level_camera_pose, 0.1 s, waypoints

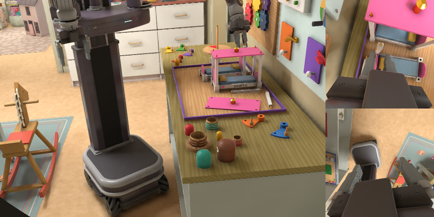R -376 413 1303, 0 100 0, -85 0 -53, 94. L 353 506 1630, 6 81 -58, -99 1 -10, 24. Base. Camera 667, -3 45 89, 100 7 0
R406603576500600500415500447094 L588627658506581442401501490024 B500500500

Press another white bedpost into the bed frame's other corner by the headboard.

L581616660506581442401501490024
